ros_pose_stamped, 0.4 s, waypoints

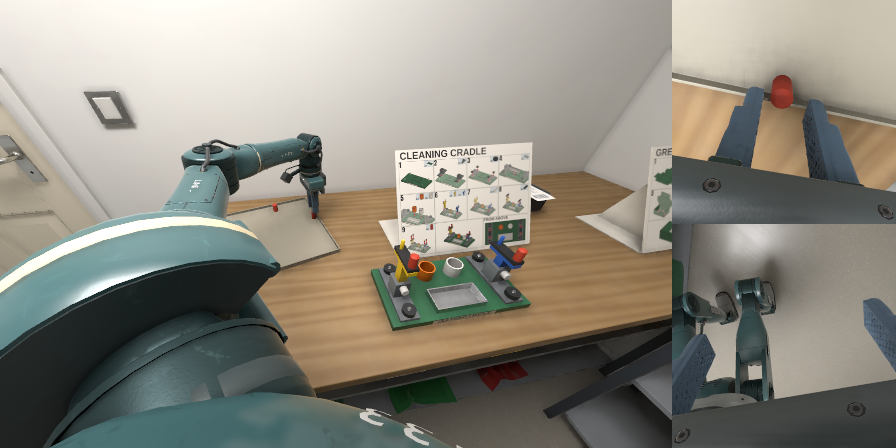R 329 -319 322, 0 0 -100, 0 -100 0, 110. L 450 611 51, 0 0 -100, 28 96 0, 31. Base. Head 49 37. Camera 86 66 469, 52 61 -60, 76 -65 0
right_pose: {position: {x: 0.3289, y: -0.3186, z: 0.3216}, orientation: {x: 1.000, y: 0.000, z: 0.000, w: 0.000}}
right_gripper: {position: 0.1100}
left_pose: {position: {x: 0.4503, y: 0.6113, z: 0.0508}, orientation: {x: 0.140, y: 0.990, z: -0.002, w: 0.002}}
left_gripper: {position: 0.0309}
base: {forward: 0.0000, left: 0.0000, turn_left: 0.000}
head: {pan: 0.862, tilt: 0.648}

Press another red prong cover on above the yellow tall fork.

left_pose: {position: {x: 0.4498, y: 0.6100, z: 0.0350}, orientation: {x: 0.142, y: 0.990, z: -0.001, w: 0.002}}
base: {forward: 0.0002, left: 0.0000, turn_left: 0.000}
